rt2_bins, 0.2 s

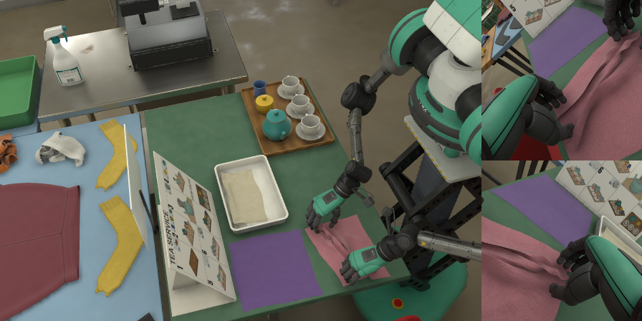R 396 62 21, 5 9 -99, 99 10 6, 34, tips 15 22 124, 21 72 125, 4 72 125, -13 72 122, -28 75 109. L 357 236 22, 0 -6 -100, -99 11 -1, 37, tips 15 -21 124, 21 -73 126, 4 -73 125, -13 -73 121, -28 -76 109. Base. Camera 759 861 1282, -10 -67 -73, -97 22 -7

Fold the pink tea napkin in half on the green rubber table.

0 128 128 127 128 128 128 163 128 128 128 128 128 128 128 128 128 128 128 128 128 128 128 127 127 127 128 128 128 157 128 128 128 128 128 128 128 128 128 128 128 128 128 128 128 128 128 128
